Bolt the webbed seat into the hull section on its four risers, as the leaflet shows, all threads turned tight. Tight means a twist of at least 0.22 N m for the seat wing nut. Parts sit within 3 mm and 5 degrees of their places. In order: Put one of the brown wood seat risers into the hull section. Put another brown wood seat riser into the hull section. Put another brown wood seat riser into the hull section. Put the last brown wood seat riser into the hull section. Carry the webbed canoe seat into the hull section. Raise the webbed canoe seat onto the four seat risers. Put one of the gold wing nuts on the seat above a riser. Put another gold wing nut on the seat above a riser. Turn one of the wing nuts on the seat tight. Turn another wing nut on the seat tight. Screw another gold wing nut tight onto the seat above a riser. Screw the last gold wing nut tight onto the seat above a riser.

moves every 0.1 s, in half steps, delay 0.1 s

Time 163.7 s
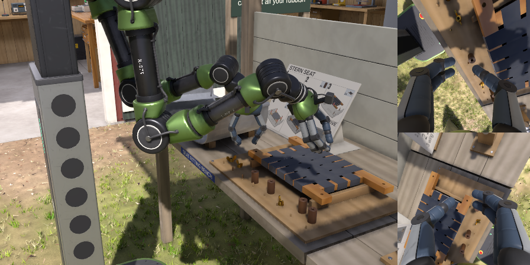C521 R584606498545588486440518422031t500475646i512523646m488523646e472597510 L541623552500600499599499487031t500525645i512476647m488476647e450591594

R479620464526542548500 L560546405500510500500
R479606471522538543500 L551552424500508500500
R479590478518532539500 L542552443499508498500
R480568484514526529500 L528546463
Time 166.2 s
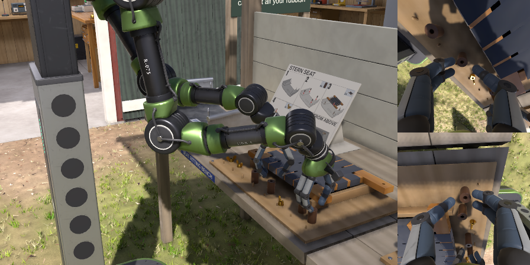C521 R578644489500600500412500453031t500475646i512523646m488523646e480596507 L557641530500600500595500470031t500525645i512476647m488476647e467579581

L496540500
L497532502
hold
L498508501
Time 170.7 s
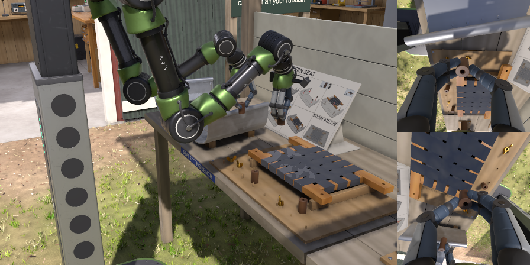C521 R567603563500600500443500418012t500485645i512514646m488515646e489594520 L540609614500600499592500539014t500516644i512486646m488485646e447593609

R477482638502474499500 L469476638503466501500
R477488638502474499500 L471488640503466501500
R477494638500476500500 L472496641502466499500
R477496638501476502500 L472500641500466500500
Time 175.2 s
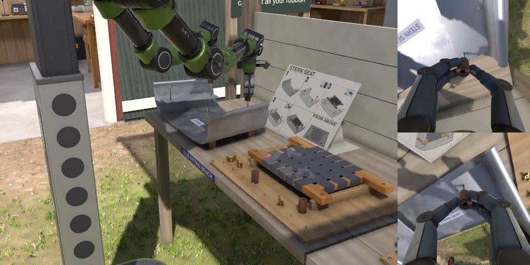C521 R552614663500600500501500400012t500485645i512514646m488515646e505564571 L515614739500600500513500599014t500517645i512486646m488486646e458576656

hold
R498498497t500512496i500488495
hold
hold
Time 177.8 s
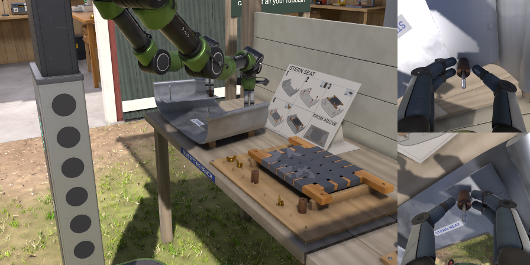C521 R552631663500600500501500400030t500475646i512522646m488523646e506563572 L515630739500600500513500599030t500525645i512477646m488477646e457577655

R498494497 L499496498
R498484497 L499484498
R498468497 L501468497
R498446497 L500446496
R500426496 L499426491
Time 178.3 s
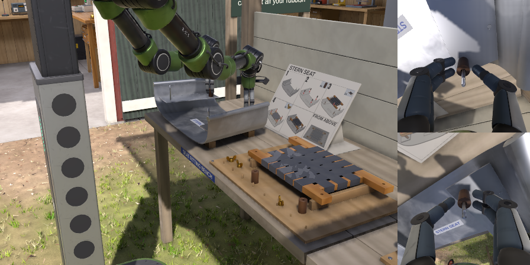C521 R552629663500600500501500400032t500475646i512524647m488524647e505564572 L515629739500600500513500599031t500525645i512476646m488476646e457577655

R500406486 L502410473500502500500
R503394467 L507402448500506500500
R507404434 L512406419500514500500
R512426400 L516414395500522500500
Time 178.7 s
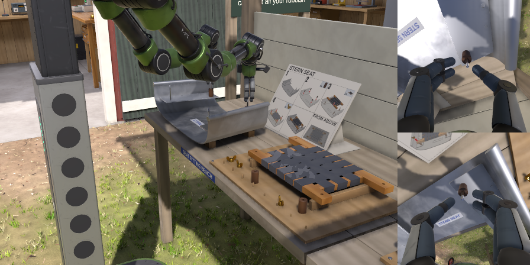C521 R552615661500600501501501400032t500475646i512524647m488524647e505566570 L516616736500600500514500599031t500525645i512476646m488476646e458578654

R515456374 L518426379498528501500
R515478360 L520432371498530501500
R516492354 L519442367498530501500
R516498354 L518450365498530501500
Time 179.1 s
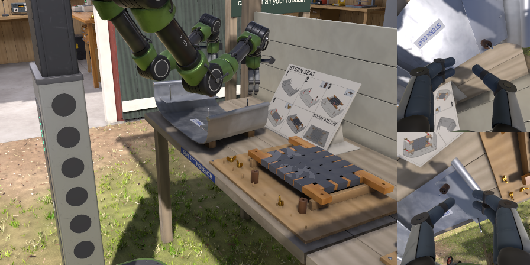C521 R555605643500600501501501400032t500475646i512524647m488524647e504575559 L519602718500600500527500596031t500525645i512476646m488476646e457582646

R518500353 L519460362498530501500
R518500353 L519470359498530501500
R518500353 L521480358498530501500
R517500356 L522488356499530498500
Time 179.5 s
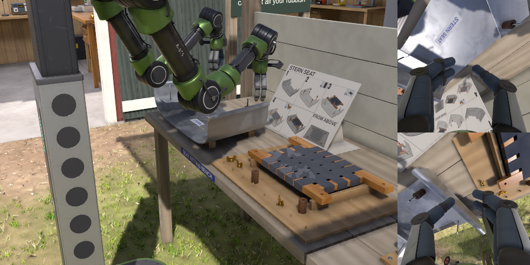C521 R558605619500600501501501400032t500475646i512524647m488524647e501584545 L522595696500600500543500590031t500525645i512476646m488476646e456586637

R517502356 L522494356499530498500
R517506356 L520498357498530501500
R517512356 L521500358498530501500
R516520357 L521502358498530501500
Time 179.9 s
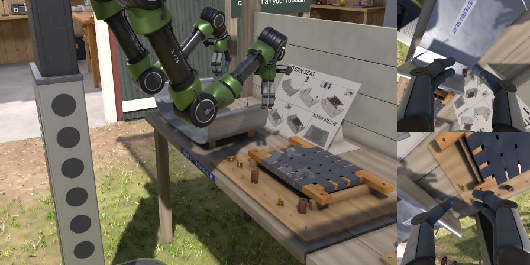C521 R561605595500600501501501400032t500475646i512524647m488524647e498589533 L527594672500600500558499581031t500525645i512476646m488476646e453590627

R515528360 L521508358499528498500
R514536363 L519514359499528498500
R515544364 L519524362497528499500
R515550367 L520534364498530501500
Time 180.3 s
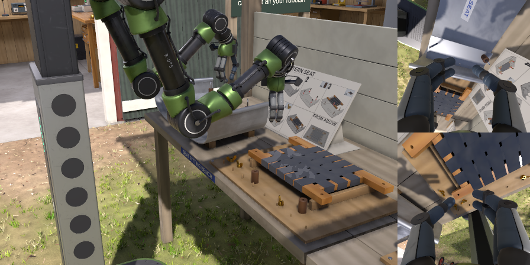C521 R564610572500600501501501400032t500475646i512524647m488524647e493593522 L531595649500600500571500570031t500525645i512476646m488476646e451592619

R515552367 L519544367498530501500
R516552369 L518552368500530500500
R515552367 L519554369499530498500
R513552368 L517556371499530498500
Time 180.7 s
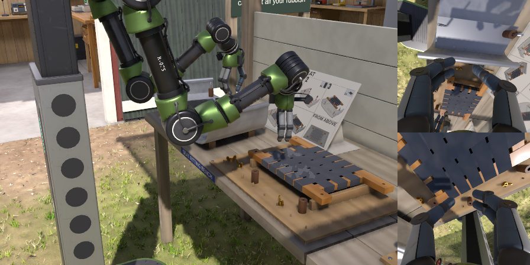C521 R567618550500600501501501400032t500475646i512524647m488524647e489595515 L534602626500600500582500557031t500525645i512476646m488476646e448593612

R513552368 L518558372497530499500
R514552370 L518558372497530499500
R515550374 L518558372497530499500
R513546380 L518558372499528498500
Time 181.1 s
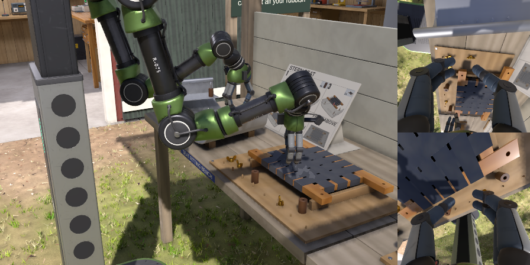C521 R570627527500600501501501400032t500475646i512524647m488524647e487595511 L538612605500600500591500542031t500525645i512476646m488476646e445594607

R512542393 L518558372499528498500
R508534409 L518556372499530498500
R507526429 L518556372499530498500
R504518447 L516556373499530498500
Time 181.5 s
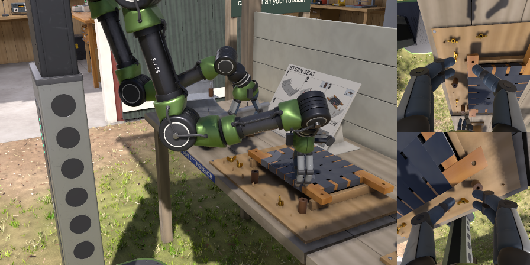C521 R573635509500600501501501400032t500475646i512524647m488524647e489595507 L542621583500600500596500527031t500525645i512476646m488476646e446593602

R501510468 L516556376497528499500
L515552382498528501500
R498500497 L514546396497524499500
L511538413499520498500
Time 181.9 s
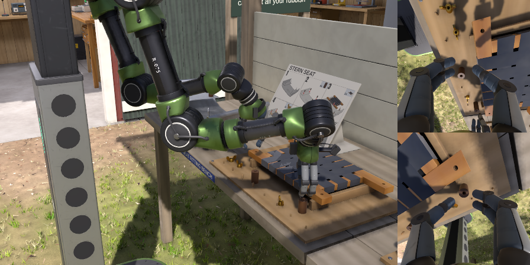C521 R574638502500600500501500400032t500475646i512524647m488524647e490594505 L545631562499600500599500510031t500525645i512476646m488476646e450591596

L506530432499516498500
L505522449499512498500
L502512470
hold
